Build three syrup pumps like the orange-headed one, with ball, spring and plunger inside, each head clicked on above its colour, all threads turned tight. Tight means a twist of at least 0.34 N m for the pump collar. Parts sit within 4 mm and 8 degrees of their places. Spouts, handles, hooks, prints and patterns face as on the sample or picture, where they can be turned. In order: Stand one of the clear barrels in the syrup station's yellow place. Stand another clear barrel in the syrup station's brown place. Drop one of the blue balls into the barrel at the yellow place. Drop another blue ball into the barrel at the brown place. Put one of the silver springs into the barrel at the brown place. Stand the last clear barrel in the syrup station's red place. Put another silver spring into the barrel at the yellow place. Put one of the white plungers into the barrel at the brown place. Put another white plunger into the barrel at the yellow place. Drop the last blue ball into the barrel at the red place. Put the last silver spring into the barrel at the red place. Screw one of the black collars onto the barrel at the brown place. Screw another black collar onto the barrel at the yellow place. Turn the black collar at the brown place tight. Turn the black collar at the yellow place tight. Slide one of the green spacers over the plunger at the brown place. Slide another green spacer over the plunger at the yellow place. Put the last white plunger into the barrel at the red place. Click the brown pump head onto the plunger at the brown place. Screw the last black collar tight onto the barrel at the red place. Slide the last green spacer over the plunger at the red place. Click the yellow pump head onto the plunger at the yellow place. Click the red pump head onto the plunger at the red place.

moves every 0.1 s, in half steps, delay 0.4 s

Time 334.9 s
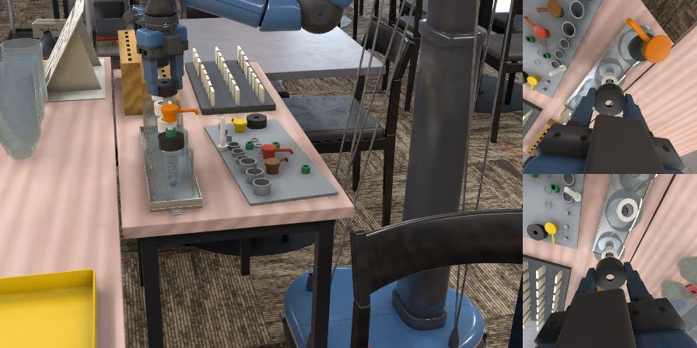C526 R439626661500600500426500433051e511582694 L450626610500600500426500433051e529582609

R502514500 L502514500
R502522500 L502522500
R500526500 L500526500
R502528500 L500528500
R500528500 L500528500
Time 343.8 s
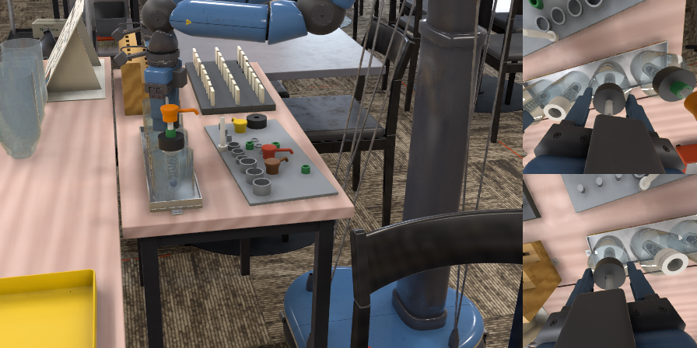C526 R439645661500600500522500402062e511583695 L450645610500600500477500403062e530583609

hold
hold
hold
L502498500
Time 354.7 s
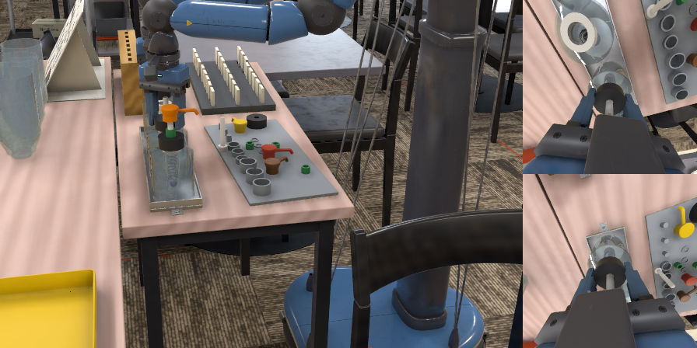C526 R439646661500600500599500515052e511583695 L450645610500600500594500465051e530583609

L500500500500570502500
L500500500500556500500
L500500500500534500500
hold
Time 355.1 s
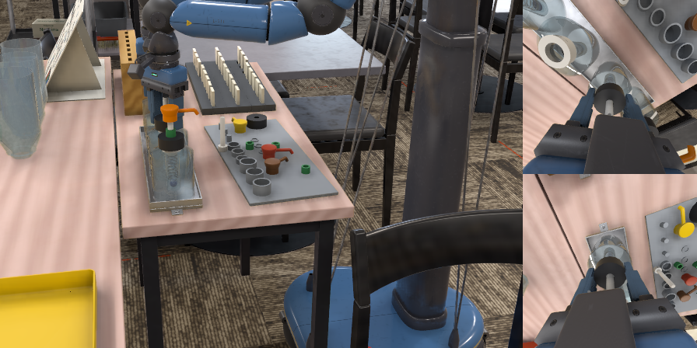C526 R439646661500600500599500515052e511583695 L450646610500600500570500429053e530583609

hold
R500500502500504500512 L500500500500506500512
hold
L500500500500504500500
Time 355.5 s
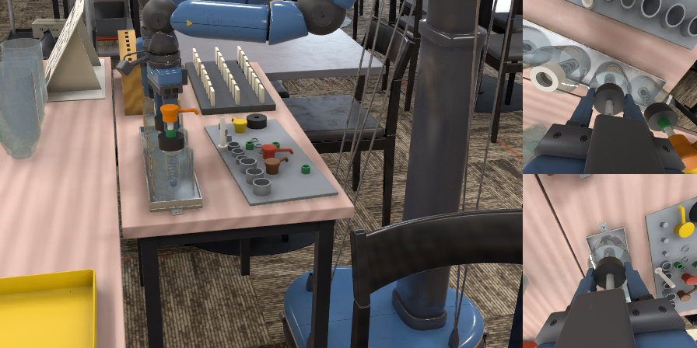C526 R439646661500600500599500514052e511583695 L450646610500600500539500408052e530583609

hold
hold
hold
R500498498 L502498500
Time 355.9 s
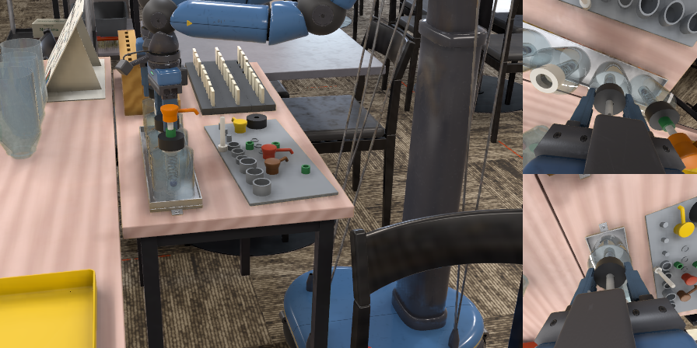C526 R439646661500600500599500514056e511583695 L450646610500600500538500407052e530583609

R500494498 L502494500
R502490500 L500490500
R502482500 L500480500
R502472499500498500500 L504468501
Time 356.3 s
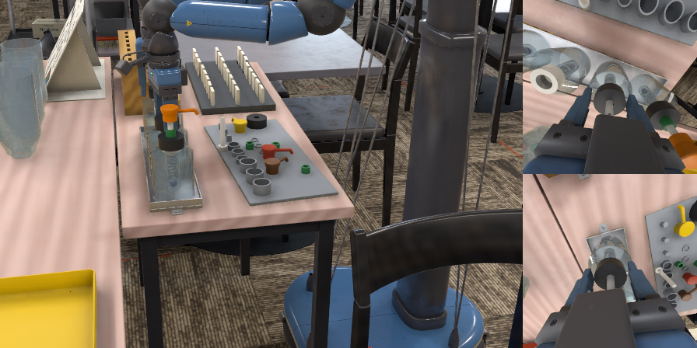C526 R439646661500600500599500513064e511583695 L450646610500600500536500407064e530583609

R504466493500494500500 L512470501500496500500
R509470488500490500500 L522478501500492500500
R513480478500482500500 L541490501500486500500
R517490471500476500500 L559502502500480500500
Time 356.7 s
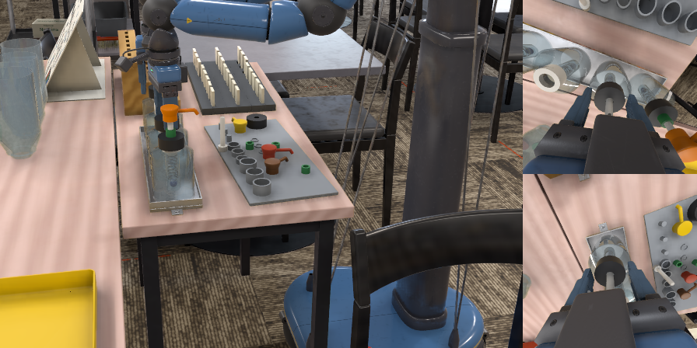C526 R439643661500600500599500513064e512583695 L450643610500600500536500407064e530583609

R523496464500470500500 L579514504500474500500
R529500462500466500500 L593524505500468498500
R534502461500464500500 L598530504500466498500
R533500463500464500500 L598532504500466500500
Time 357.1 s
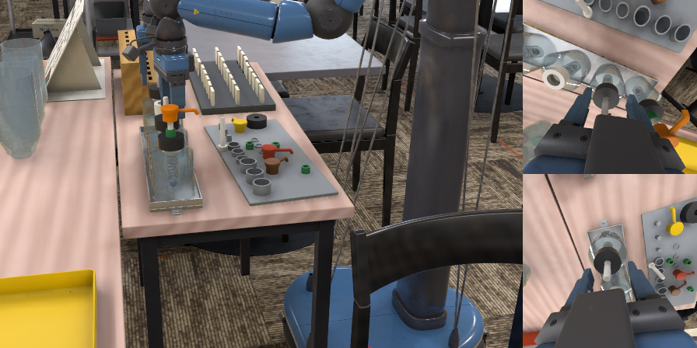C526 R441637658500600500598500521064e512583694 L455638610500600500542500409064e535585609

R535502465500464500500 L599532507500466500500
R538502468498464500500 L599532507500466500500
R539502472498464500500 L598532504500466500500
R541502475500464500500 L598532504500466498500
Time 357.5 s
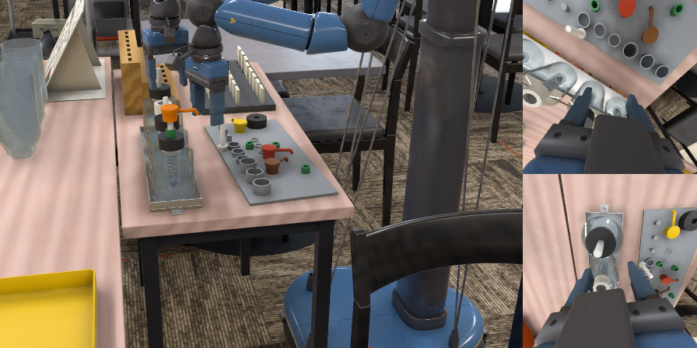C526 R447637650500600500589500545064e515584691 L475643611500600500562500421064e554592609

R544508479500464500500 L600532505500466498500
R547514484500464500500 L595532506500468500500
R548520489500466500500 L585528505500472500500
R546526494500466500500 L571522504500476500500
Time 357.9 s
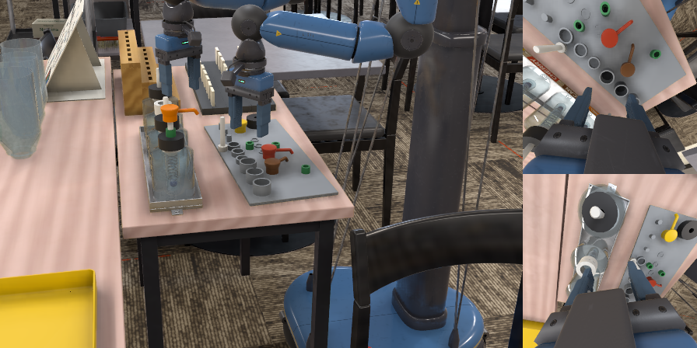C526 R455638642500600500573500568064e519585690 L497650612499600500580501441064e577594608

R546530498500466498500 L549516501500482500500
R547530503500466498500 L531510501500484498500
R546530507498466500500 L514506501500462498500
R545530510498466500500 L502502500500436500500
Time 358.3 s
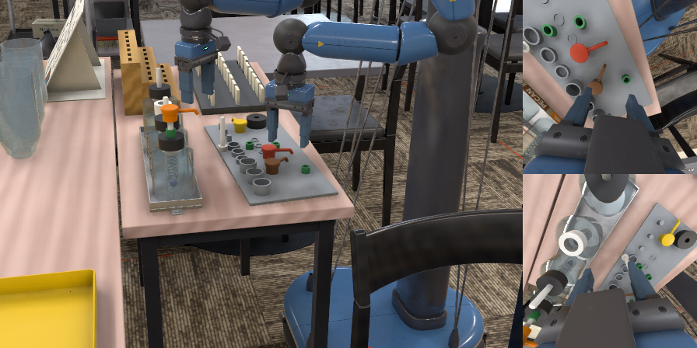C526 R465641639500600500552500586064e526588691 L517657613500600500593500462064e597591606

R546530513500466500500 L500500500500416500500
R546530515500466500500 L500500500500404500500
R543530518500466500500 L502500500500400500500
R541530520500466500500 L500498500500400500500
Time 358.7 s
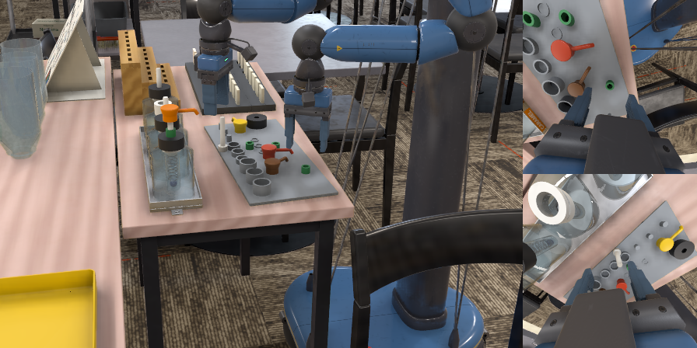C526 R476647639500600500527500596064e533590695 L525660614500600500598500482064e604589605

R537526519500470500500 L500498500500398500500
R529520515500476500500 L500500502500400500500
R522514511500482500500 L500500502500414500500
R515510508500488500500 L500500500500430500500
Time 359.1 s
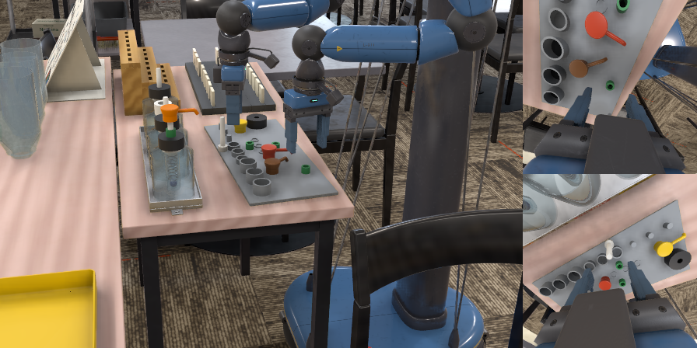C526 R486654642500600500501500600064e540593701 L525660614500600500587500550064e604589605

R505504503 L500500500502460500500
hold
hold
R500508500500500498474 L500506500500500500474
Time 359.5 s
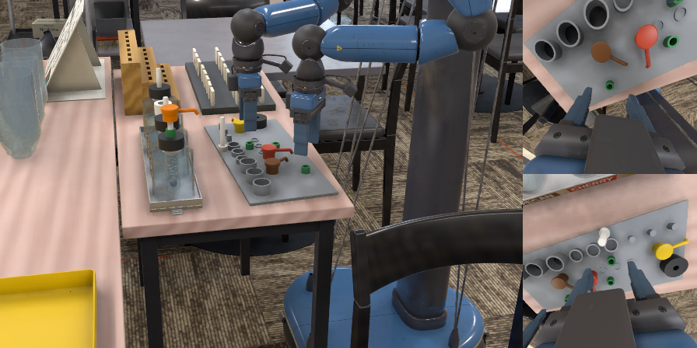C526 R493659646500600500481500598064e545594706 L525660614500600500531500595064e604589605

R500516500 L500514500
R500520502 L500522500
R500524502 L500526500
R500534500 L500532500
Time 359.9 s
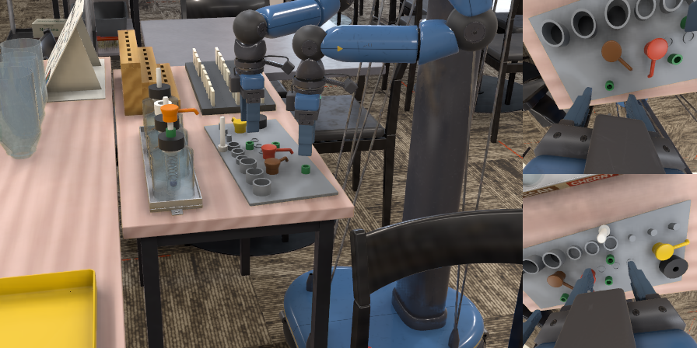C526 R493660646500600500479500598064e545594707 L525660614500600501514500599064e604589605

R500538500 L500536500
R500532500 L500534500
R500526500 L500526500
R500518500 L500518500
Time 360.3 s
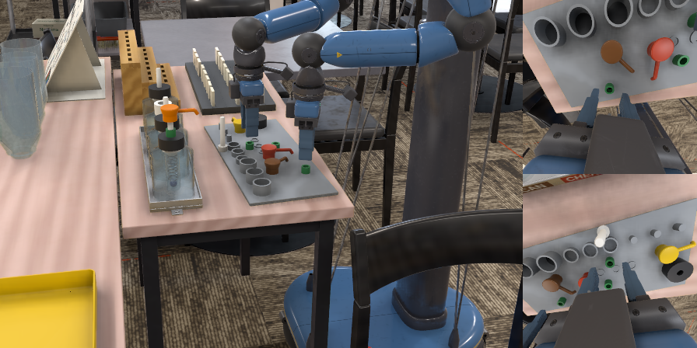C526 R493664647501600500479500598038e545594706 L525664614500600500513500599038e603589605

R500512500 L502512500
R500506500 L500506500
hold
hold
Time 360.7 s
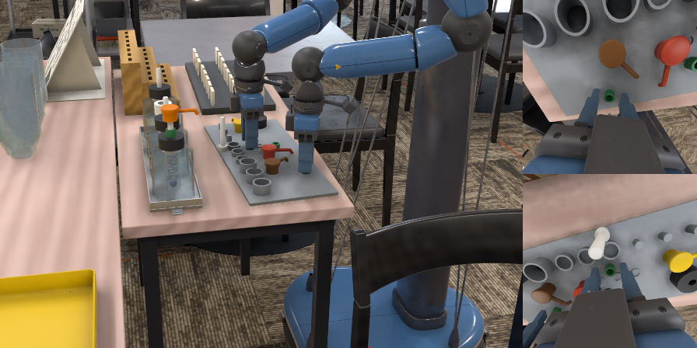C526 R493672647501600500479500598038e544593705 L525672614500600500513500599038e601590605

R500500500500500500478 L500498500498500500478
hold
L500500500
hold
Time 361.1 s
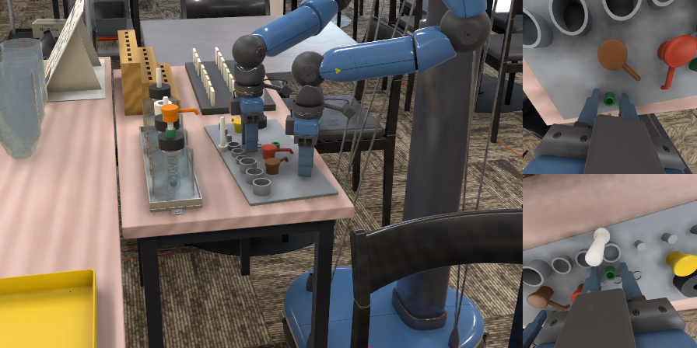C526 R493673646501600500479500598038e544593705 L525674614500600500513500599038e601590605

hold
hold
R502498500
R502496500 L500496500
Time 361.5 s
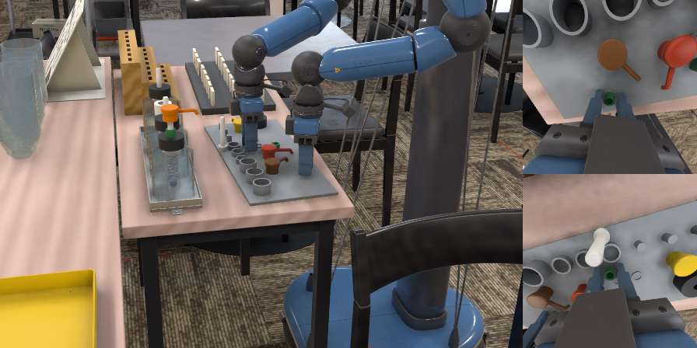C526 R493674647501600500479500598021e544593705 L525673614500600500513500599021e601590605

R500490500 L500490500
R500478500 L500480500
R498464501 L496466501
R493444503 L488448499
R487426503500498500500 L478436499
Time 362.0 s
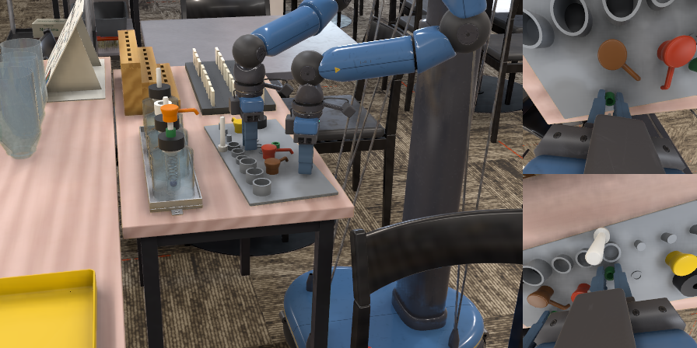C526 R493673647501600500479500598018e544593705 L525673614500600500513500599019e601590605

R474420506500496500500 L457434498
R458422511500494500500 L437438498
R441426515500490500500 L419442495500498498500
R426434518502488500500 L409448495
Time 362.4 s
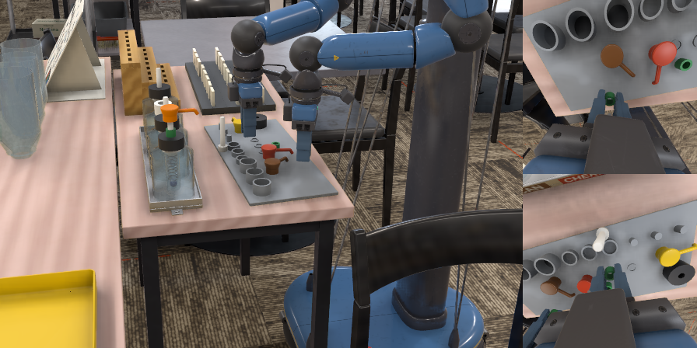C526 R492663647501600500479500598018e545594706 L523664614500600500513500599019e602590605

R419440520502486500500 L404452496
R417444522500486500500 L404452496
R416446524500486500500 L407450495500498502500
R416448524502486500500 L407450495
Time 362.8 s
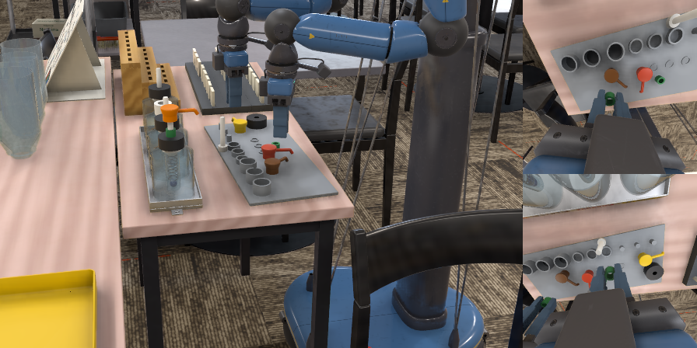C526 R482646650500600499473501596018e542593704 L508650613500600500513500599019e590593607

R414452523502486500500 L407452495
R414458523500486500500 L405452494500498500500
R421470521500486500500 L402454496
R432480517500488502500 L406456497
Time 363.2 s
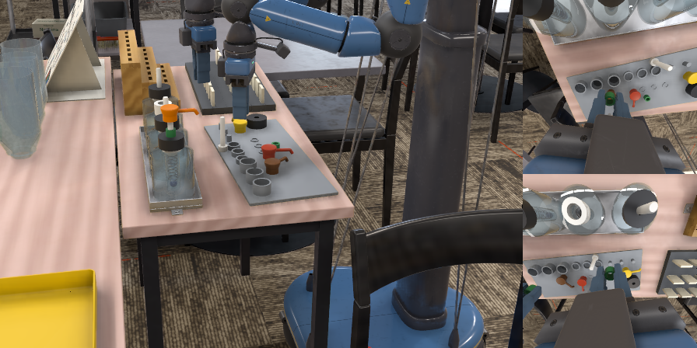C526 R463633655500600500462501593018e530590699 L487639612500600500512500599019e568594608

R452488513500492502500 L415466496
R473494508 L429476498
R489496504502498500500 L449484496500498502500
L468490497
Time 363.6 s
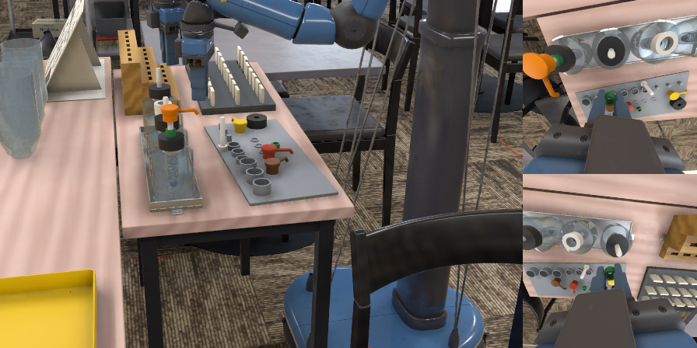C526 R445625659501600500452501588018e516585695 L465629611501600500511500599019e546590609

L486496499
hold
hold
hold
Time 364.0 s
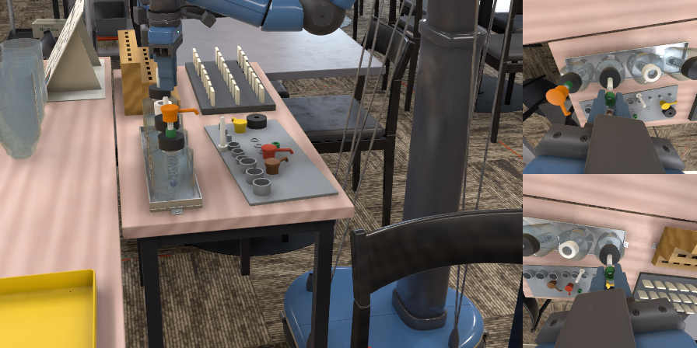C526 R439624661500600500450500586018e510582694 L451624610500600500510500599019e530583609

R500506500 L500506500
R500514500 L500512500
R500518500 L501518502
R500520498 L501520502
R500520498 L500520500
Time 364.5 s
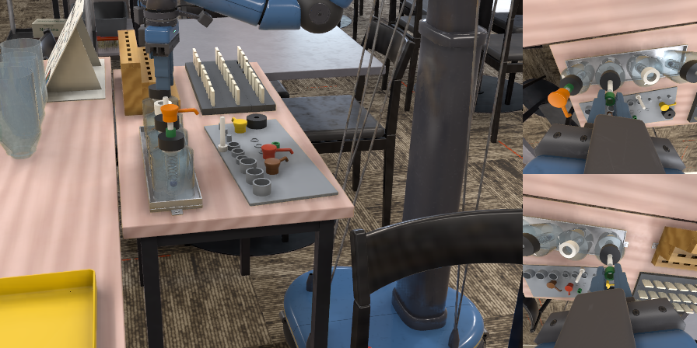C526 R439624661500600500450500586018e510582694 L450624610500600500510500599019e528582609

R500518500 L500518500
R500524500 L500524500
R500532500 L500534500
R502536500 L502538500
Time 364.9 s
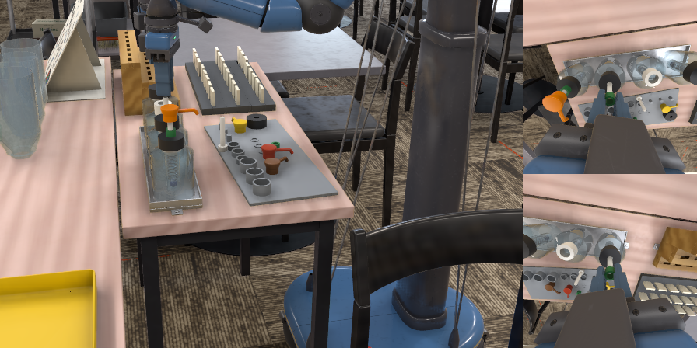C526 R439628661500600500450500586018e510582694 L450628610500600500510500599019e529582609

R502536500 L502534500
R500526500 L500526500
R500516500 L500516500
R500508500 L500506500
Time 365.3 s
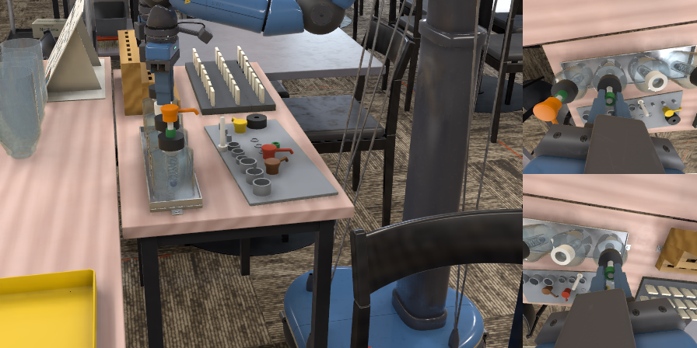C526 R439634661500600500450500586018e511582694 L450634610500600500510500599019e529582609

hold
hold
R500498500500500500513 L500500500500500500535
hold
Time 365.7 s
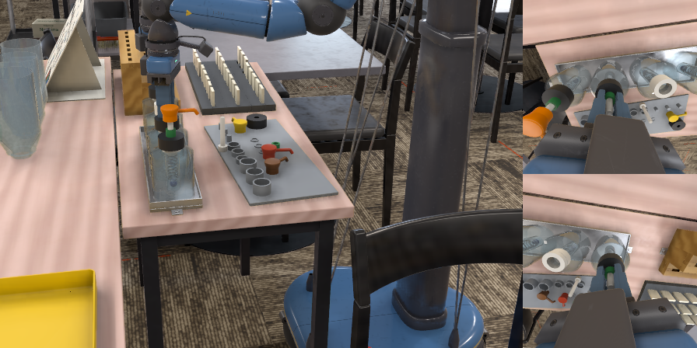C526 R439640661500600500450500586018e511583695 L450640610500600500510500599019e530583609

hold
hold
hold
hold
L502498500
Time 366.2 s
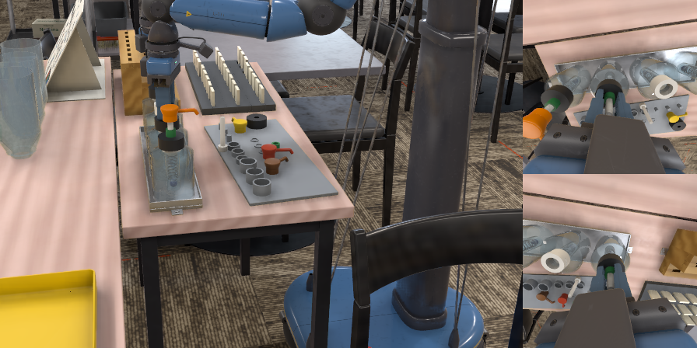C526 R439640661500600500450500586018e511583695 L450640610500600500510500599032e530583609

R502496500 L502494500
R502490500 L502492500
R500478500 L504486499
R500466500 L509482496500498500500
R500454500 L522488493500494500500
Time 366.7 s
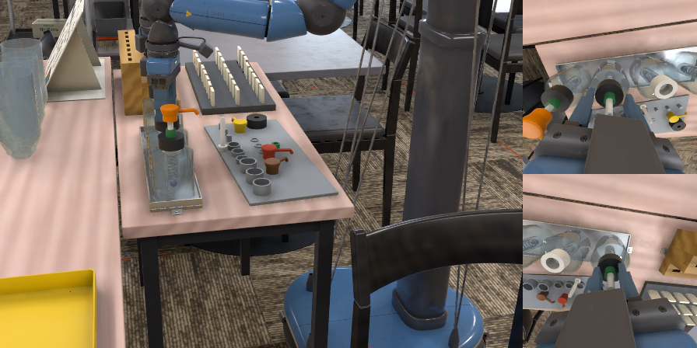C526 R439640661500600500450500586031e511583695 L450640610500600500510500599054e530583609

R502450500 L541500491500490498500
R509460496 L564512488500484500500
R518478492 L581520488500480500500
R536492486 L594528491500478500500
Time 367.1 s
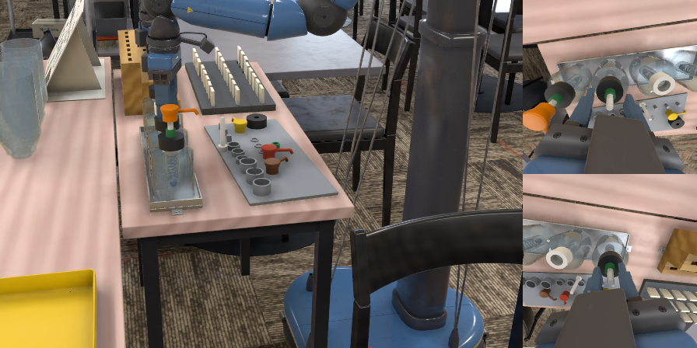C526 R439635661500600500450500586031e511583695 L451637610500600500509500600054e531583609

R550500479 L599532497500476500500
R553512475500498500500 L598538502500476500500
R553524475 L592542509500478500500
R558538472498498500500 L591546515500478498500
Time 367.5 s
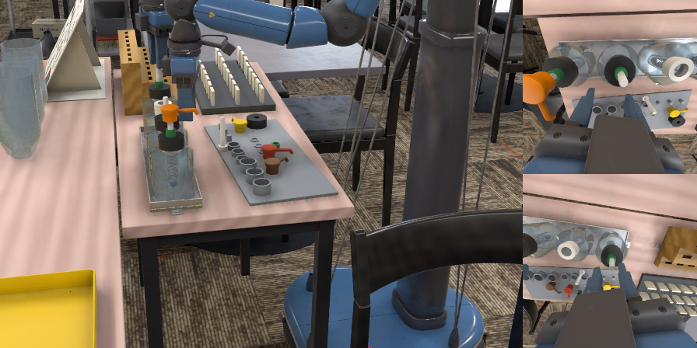C526 R441627660500600500450500586031e512583694 L464639608500600500498500600054e544589608

R567550468 L588550520500478498500
R574556466500498500500 L577546522500480500500
R574554466 L565536519500484500500
R566548470500498500500 L546526515500490500500
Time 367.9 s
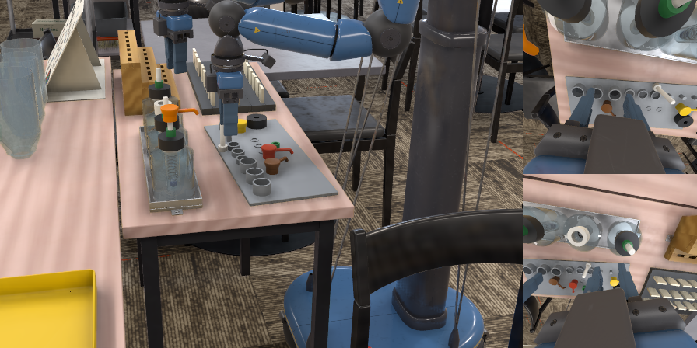C526 R452630655500600501449500586031e520586695 L486648608500600500480500598054e566594608

R555540476 L528516511500494500500
R539528482 L513508507500496500500
R523518489 L501502502
hold
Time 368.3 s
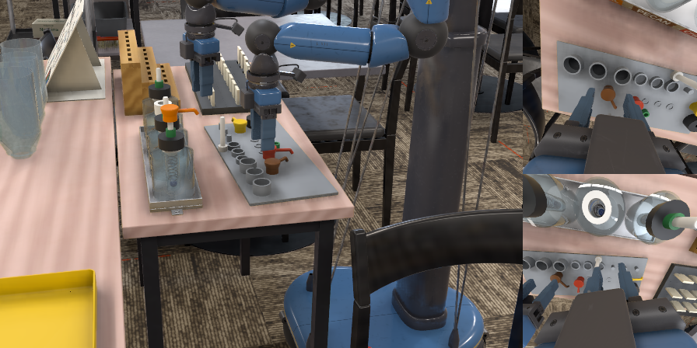C526 R468642647500600500448500585031e530590697 L503657612500600500465500594054e583594608

R502502499
hold
hold
R500506500 L500506500
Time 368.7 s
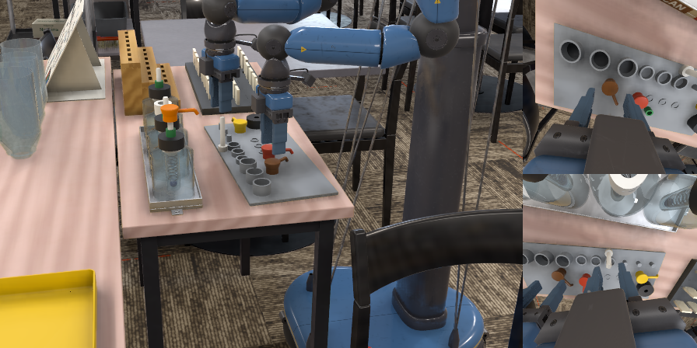C526 R477648643500600500447500585031e535591698 L507660614500600500462500593054e586593607

R500514500 L500514500
R500522500 L500520500
R500526500 L500524500
R500526500 L500530500
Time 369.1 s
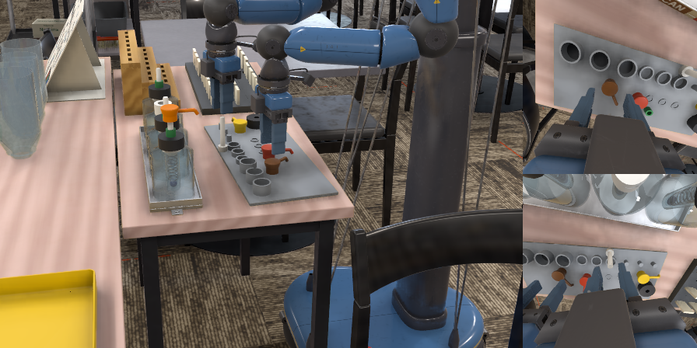C526 R478649643500600500447500585031e535591698 L507660614500600500462500593054e586593607

R500524500 L500534500
R500518500 L502532500
R500512500 L502524500
R500506500 L500516500
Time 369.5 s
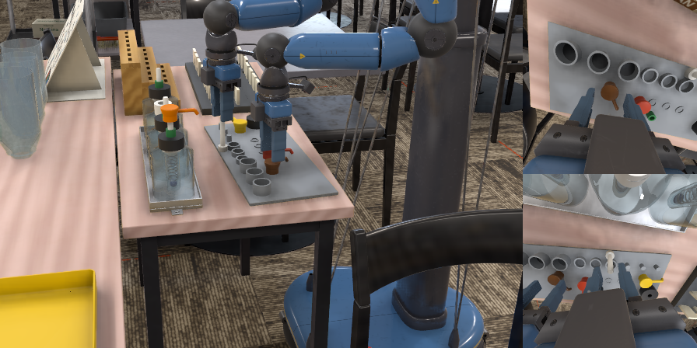C526 R478654643500600500447500585031e535591698 L507665614500600500462500593054e585594607

L500512500
hold
hold
hold
